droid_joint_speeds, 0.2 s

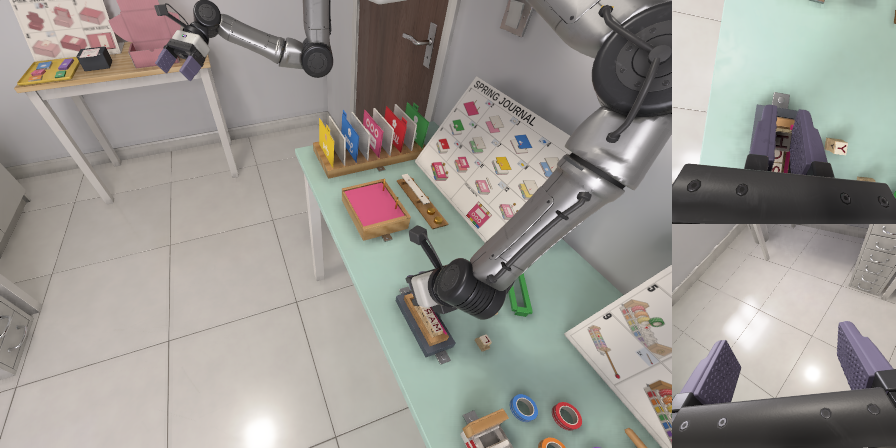R joints -6 1 23 121 48 -74 135, 446 -296 1081, 76 42 -50, 48 -88 -1, 94. L joints -12 73 -48 81 128 -47 42, 170 493 870, -10 -60 -80, -99 16 0, 17. Torso joints 572. Base. Camera 487 732 1431, -32 -61 -73, -88 47 -1

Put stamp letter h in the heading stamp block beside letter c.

[0.00, 0.00, 0.00, 0.00, 0.00, 0.00, 0.00, 0.00, 0.23, -0.06, -0.15, -0.08, -0.28, -0.18, 0.40, 1.00, 0.000, 0.000, 0.000, 0.00]
